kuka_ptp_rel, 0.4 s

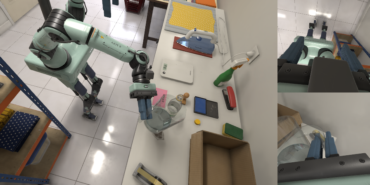R joints 0 31 -1 79 -100 69 -89, 552 -433 256, 37 -87 -32, -83 -46 31, 13. L joints -60 27 -14 54 -12 110 42, 294 -48 406, 0 0 -100, 0 -100 0, 94. Torso joints 326. Camera 526 -671 769, -4 54 -84, 97 23 10

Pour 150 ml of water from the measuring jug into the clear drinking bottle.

R: PTP_REL {A1 0.49, A2 -4.60, A3 -0.22, A4 1.68, A5 -3.41, A6 -9.27, A7 -13.96}
R: GRIP(0.0)
